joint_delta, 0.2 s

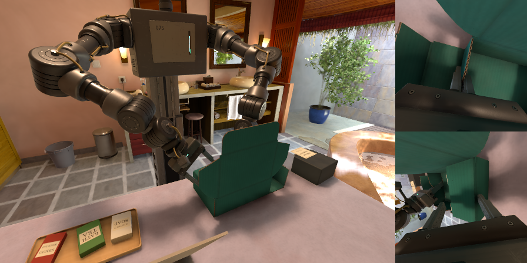R joints 69 31 -103 85 -26 1 -45, 565 -84 103, 18 63 -75, 11 -77 -62, 76. L joints 73 10 -122 72 -39 -29 -30, 607 120 18, 44 0 -90, -1 -100 0, 3. Torso joints 869. Base. Camera 983 -332 455, -82 43 -39, 47 88 -1

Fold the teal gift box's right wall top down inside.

R493502498480506521486478 L493499493497517486495501 B500500500
